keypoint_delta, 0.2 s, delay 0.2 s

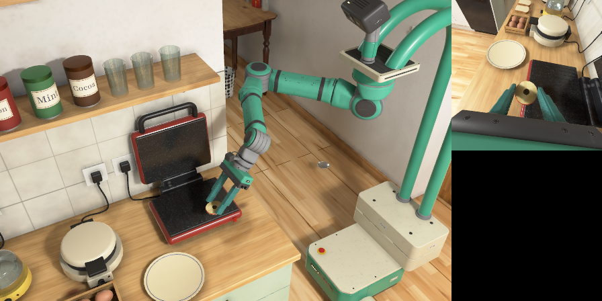R -68 1093 1065, -55 78 -31, -49 0 87, 58. Camera 1225, -2 62 78, 100 3 0

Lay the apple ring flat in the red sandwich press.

R440518556481501517503501517
